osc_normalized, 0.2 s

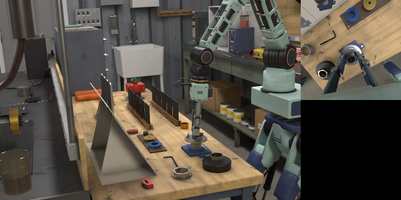R 461 83 936, 10 -3 -99, -33 -94 0, 42. Base. Camera 1053 1403 1419, -29 -93 -24, -95 31 -5

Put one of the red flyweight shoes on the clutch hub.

[-0.002, 0.001, 0.028, 0.000, 0.000, 0.000, 0.40, 0.000, 0.000, 0.000]
